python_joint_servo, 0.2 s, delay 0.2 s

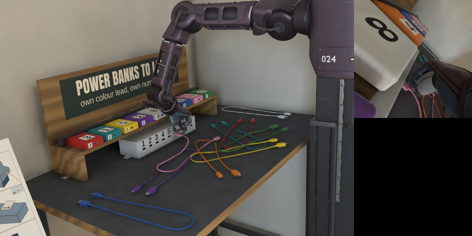R joints -21 100 -50 86 -77 63 -12, 71 -559 877, -9 0 -100, -100 2 9, 0, tips 9 40 101, 19 44 105, 5 44 107, -9 35 48, -18 35 44. Torso joints 747. Base. Camera 1119 243 1322, -76 -59 -29, -59 80 -9
arm.servo_j([-0.371, 1.739, -0.872, 1.502, -1.339, 1.092, -0.213])
arm.gripper.move(0.000)
arm.move_thumb(0.009, 0.040, 0.101)
arm.move_index(0.019, 0.044, 0.105)
arm.move_middle(0.005, 0.044, 0.107)
arm.move_ring(-0.009, 0.035, 0.048)
arm.move_little(-0.018, 0.035, 0.044)
torso.move(0.747)
base.move(0.000, 0.000, 0.000)

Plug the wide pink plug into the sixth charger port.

arm.servo_j([-0.375, 1.789, -0.914, 1.573, -1.323, 1.032, -0.186])
arm.move_thumb(0.014, 0.048, 0.098)
arm.move_index(0.018, 0.037, 0.103)
arm.move_middle(0.004, 0.033, 0.101)
arm.move_ring(-0.009, 0.036, 0.047)
